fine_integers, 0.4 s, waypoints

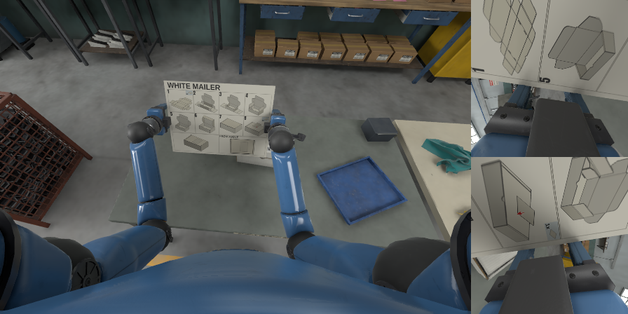R 644 -158 254, 86 -7 -50, 50 -4 87, 66. L 677 290 255, 86 -6 -50, -50 4 -87, 66. Base. Head 0 58. Camera 100 0 841, 53 0 -85, 0 -100 0
64406,-15798,25402,16300,15097,8703,6638,67730,28962,25475,-15314,16518,-9530,6587,0,0,0,7,10135

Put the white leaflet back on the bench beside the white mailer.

64364,-15024,25533,16253,15183,8744,6638,67624,28200,25497,-15291,16540,-9620,6589,-1130,-910,-90,12,10133
